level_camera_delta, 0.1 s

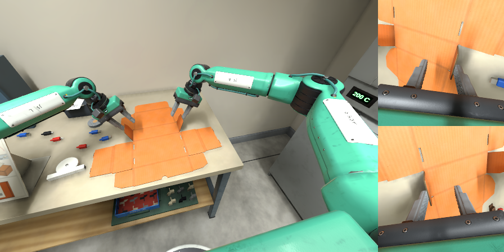R -48 440 543, -45 88 -12, -85 -47 -25, 49. L -269 440 481, 45 88 13, -85 47 -25, 50. Base. Camera 527, 0 69 73, 100 0 0

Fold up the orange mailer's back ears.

R481502494497500512501 L521502505504500488501 B500500500
